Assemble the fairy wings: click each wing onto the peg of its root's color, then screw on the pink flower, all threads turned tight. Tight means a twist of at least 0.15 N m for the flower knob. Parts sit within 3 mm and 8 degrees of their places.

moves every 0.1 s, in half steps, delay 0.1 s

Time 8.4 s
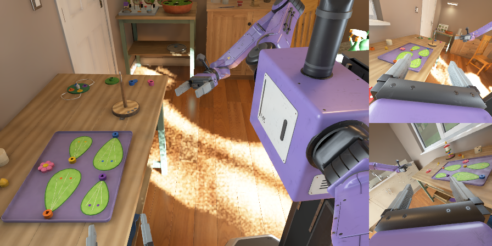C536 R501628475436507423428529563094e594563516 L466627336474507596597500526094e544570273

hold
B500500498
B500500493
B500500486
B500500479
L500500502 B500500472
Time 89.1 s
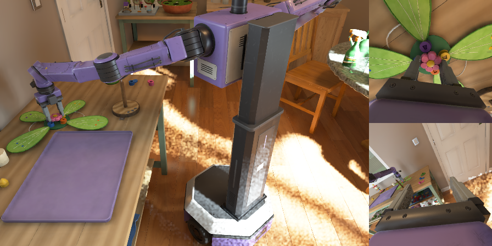C536 R576628638401507510511529595094e662564584 L354674505500600500570500571049e432603479

L499504494
L499500494498498500528
hold
hold
L500498502500500500500
L500498502500496500500
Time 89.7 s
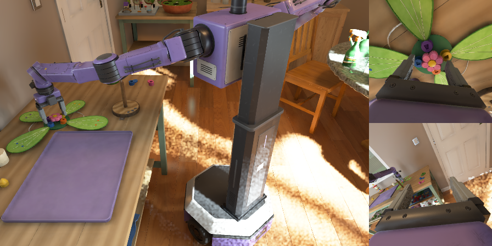C536 R575628638401507510511529595094e662564584 L354674504500600500570500572077e432603478

L500498502500472500500
L498498502500440500500
L498496502500404500500
L500496502500378500500
L500498500500362500500
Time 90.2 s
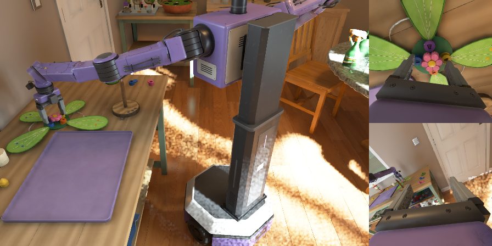C536 R575628638401507510511529595094e662563584 L354674504500600500549500587077e432602479

L500500500500356502500e498498498
L500500500500354500500
L500500500500352500500
L500500500500352500500
L500500500498352500500e502500502
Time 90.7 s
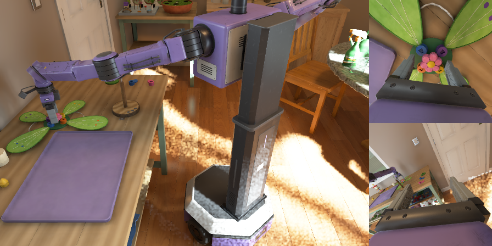C536 R575628638401507510511529595094e662564584 L354674505500600500454500589077e432602479

L500500500498352500500
L500500500500352500500
L500500500500352500500
L502500500500352500500
L502500500500352500500e500496498
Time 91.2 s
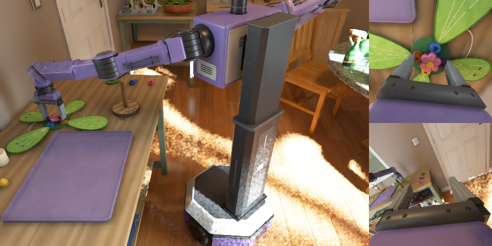C536 R575628638401507510511529595094e662564584 L354674505500600500400500506077e432601479

L502500500500352500500
L500500500500352500500
L500500500500352500500
L500500500498354500500e500500504
L500500500498354500500
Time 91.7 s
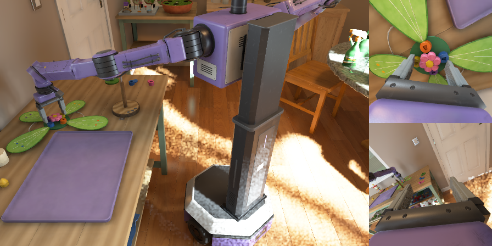C536 R575628638401507510511529595094e662564584 L354674505500600500435500424077e432600479

L500498500500352500500
L500500498500352500500
L500500500500352500500
L500500500500352500500e500500500
L500500500500352500500
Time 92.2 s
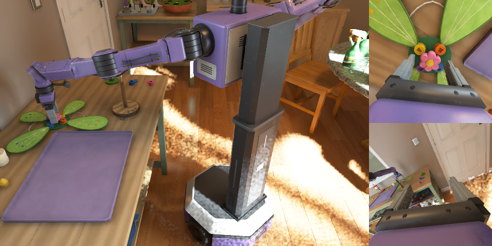C536 R575628638401507510511529595094e662563584 L354674505500600500541500409077e432599480

L500500500500352500500
L500500500500352500500
L500498500500352500500
L500498500500352502500e498498496
L500500500500360500500
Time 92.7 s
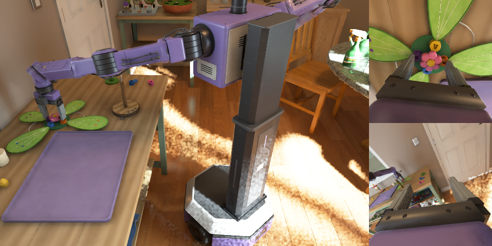C536 R575628638401507510511529595094e662563584 L354674505500600500598500479077e431598480

L502502500500392500500e496492502
L502504502500428500500e495476508
L503504506500458500500e490462517
Re500502498 L502502502500470500500e491456525
L500500498498474500500e491454531
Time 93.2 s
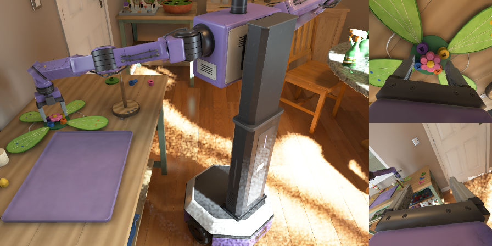C536 R575628638401507510511529595094e662564584 L354674505500600500582500557077e431595481

Re500502500 L499498492498474500500e495460534
Re500500498 L497498492498474500500e494464536
L497498492500480502500e495472530
L497498494e496482520
L498498496e497492508
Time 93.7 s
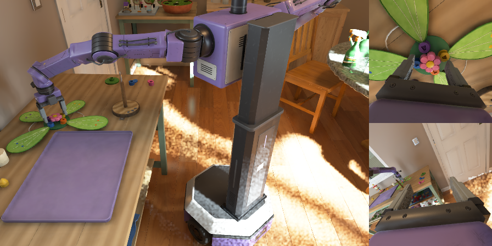C536 R575628638401507510511529595094e662564584 L354674505500600500571500570077e430587487

L500498496498498500500e498500502
L500500500
hold
hold
hold
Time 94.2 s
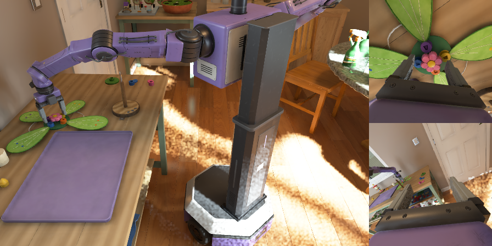C536 R575628638401507510511529595094e662564584 L354674505500600500569500572077e430586488

L502500502500500500487
hold
L502500504
L500500502500500500460
L500500502500500500460
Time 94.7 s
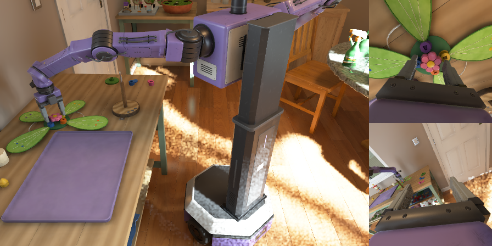C536 R575628638401507510511529595094e662564584 L354674505500600500569500572064e430586488

L500500500500500500490
L500500500500500500490
L500500500500506500490
L500504500500530500500
L500508500500560500500
L500514500500596500500
L500516500500622498500
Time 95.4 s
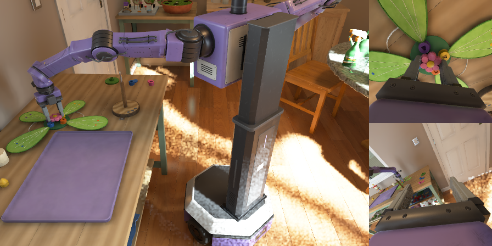C536 R575628638401507510511529595094e662564584 L354674505500600500575500566049e430587488

L500518500500638498500
L500518500500646498500
L500518500500648498500
L500518500500650498500
Re500498500 L500518500500650498500e501516488
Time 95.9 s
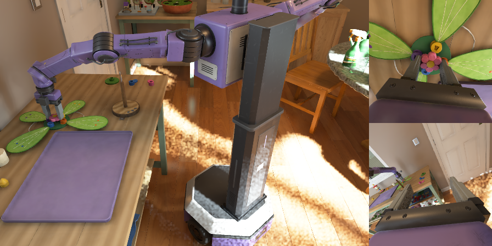C536 R576628638401507510511529595094e662564584 L354674505500600500599500487049e430589488

L500518500500650498500
L500518500500648498500
L500518500500648498500
L500518500500650498500
L500518500500650498500
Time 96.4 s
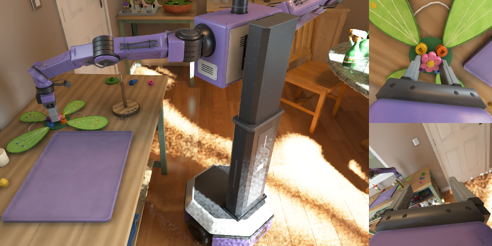C536 R576628638401507510511529595094e662564584 L354674505500600500540500408049e430590486

L500518500500650498500
L500518500498650498500
L500518500498650498500e503516494
Re500498500 L500518500500650500500
L500518500498650500500e503514490
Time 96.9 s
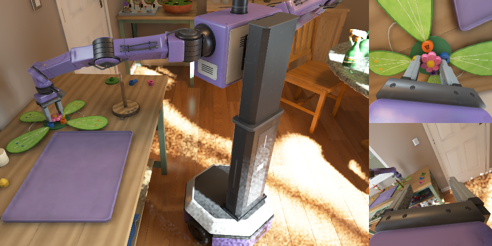C536 R576628638401507510511529595094e662564584 L354674505500600500441500419049e430592485

L500518500498650500500
L500518500498648500500
L500518500500648500500
L500518500500650500500
L500518500500650500500
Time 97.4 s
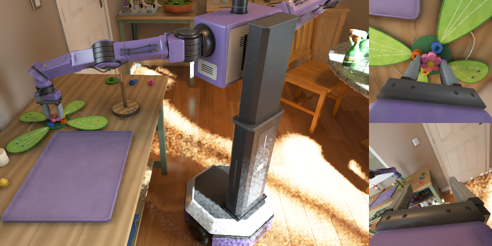C536 R576628638401507510511529595094e662564584 L354674505500600500402500519049e430593484

L500518500500650500500
L500518500500650500500
L500518500500650500500
L500518500500648500500e501516492
L500518500500642500500
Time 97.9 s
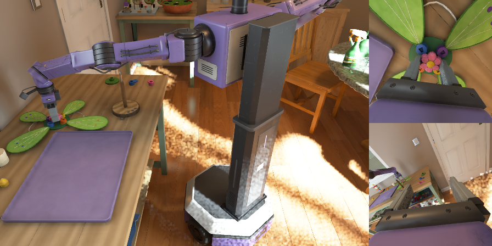C536 R576628638401507510511529595094e662564584 L354674505500600500466500594049e430594483

L500518500500630500500
L500518500500604498500
L500518500500574498500
L500518500500544498500
hold
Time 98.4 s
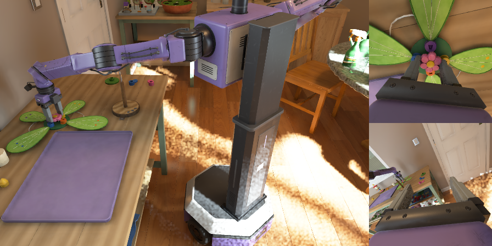C536 R576628638401507510511529595094e662564584 L354675505499600500542500591049e431595482

hold
hold
hold
L500510498
L500504498500504498528
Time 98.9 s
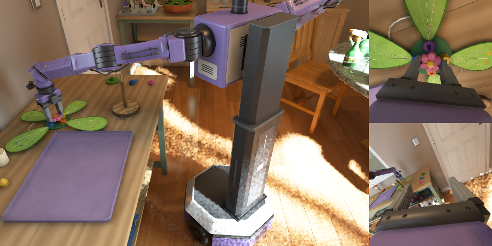C536 R576628638401507510511529595094e662564584 L354675505500600500553500585049e431595482

L500502498
hold
L500498500
L502492500
L504478500
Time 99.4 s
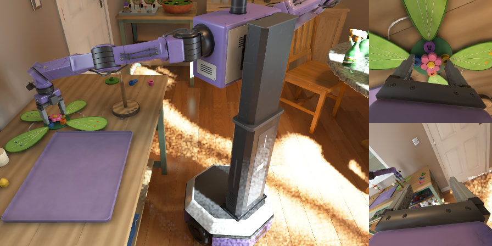C536 R575628638401507510511529595094e662564584 L354675505500600500554500584077e431595481

L510462499
L524442498
L543426496
L561420496
L575422495
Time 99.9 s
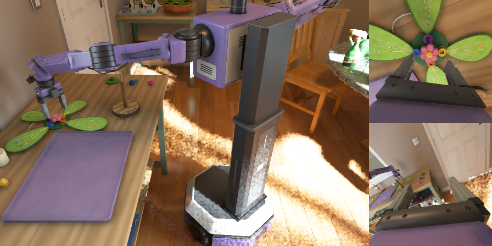C536 R575628638401507510511529595094e662564584 L358665505500600500554500584077e432591474

L581432494
L579444494
L569456495
L555468497
L536480498
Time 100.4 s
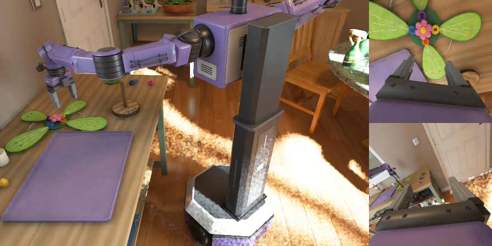C536 R575628638401507510511529595094e662564584 L373653504500600500555500584077e440589456

hold
hold
hold
hold
hold
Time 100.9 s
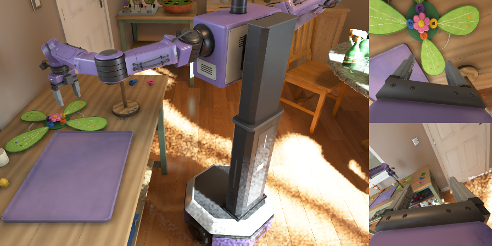C536 R575628638401507510511529595094e662564584 L377651503500600500554500584077e443590452

hold
hold
hold
hold
hold
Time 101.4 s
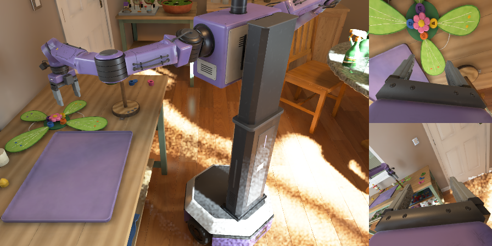C536 R575628638401507510511529595094e662564584 L377651503500600500554500584077e443590452

done
